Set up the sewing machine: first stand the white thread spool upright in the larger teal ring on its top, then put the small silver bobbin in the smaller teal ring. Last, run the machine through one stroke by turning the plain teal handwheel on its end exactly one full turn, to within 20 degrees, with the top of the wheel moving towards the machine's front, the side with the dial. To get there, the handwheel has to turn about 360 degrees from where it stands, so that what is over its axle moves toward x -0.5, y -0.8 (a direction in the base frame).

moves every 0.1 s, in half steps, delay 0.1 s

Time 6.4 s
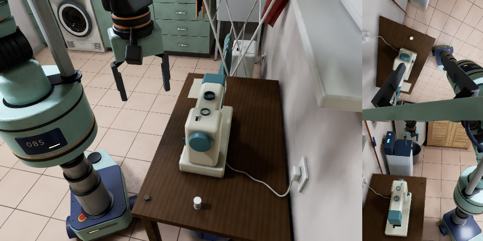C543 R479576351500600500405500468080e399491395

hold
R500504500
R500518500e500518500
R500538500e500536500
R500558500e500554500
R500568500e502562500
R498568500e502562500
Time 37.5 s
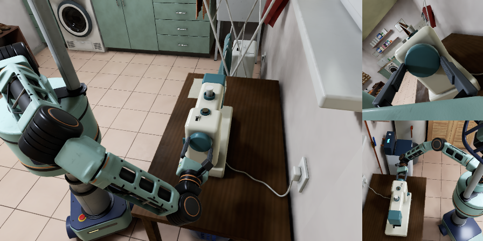C543 R509654385523500597591535478074e422597344

R500500500464500351500
R500500500464500353500
R500500500468500371500
R500500500473500395500
R500500500482500432500
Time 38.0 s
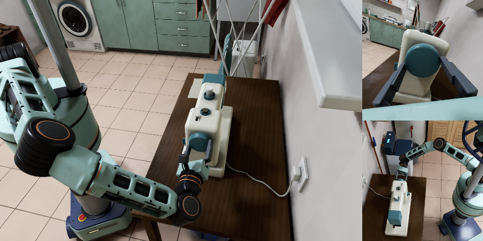C543 R509654385523500597581445480074e417603340

hold
R500500500496500484500
hold
hold
hold
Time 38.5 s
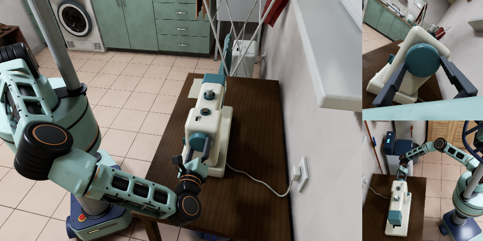C543 R509654385523500597566427484074e415606340

R500500500500500500510
hold
hold
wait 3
R498498498e496506498
R494498486e488512494
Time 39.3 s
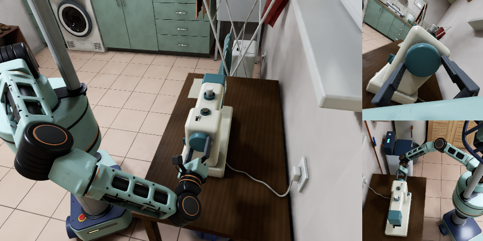C543 R509654385523500597566427484080e415606340

R487496472e478522489
R467486465e447520471
R445474466e427504458
R431464474e411494451
R429458482e409490453
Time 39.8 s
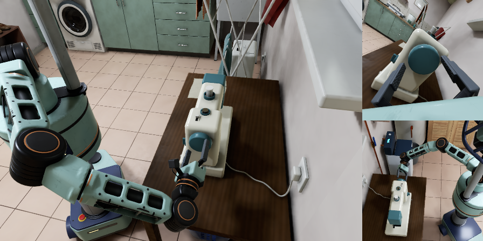C543 R505653381523500597567427484080e409609336

R442464492e425494464
R456474495e439500474
R472484499e462502485
R484492500
R494496500
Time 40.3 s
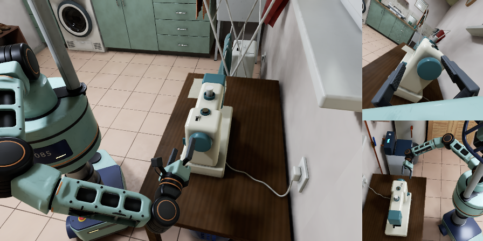C543 R495647378523500597566427484080e396607330

hold
hold
hold
hold
hold
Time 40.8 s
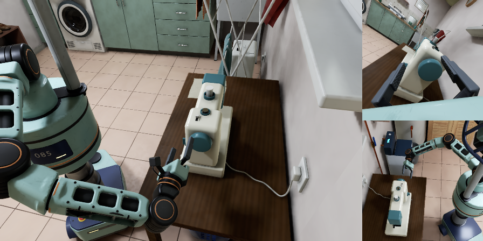C543 R494647378523500597566427484080e395608329

hold
hold
hold
R500498500
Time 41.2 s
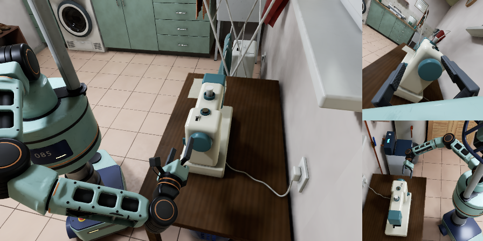C543 R494647378523500597566427484080e395608329

done
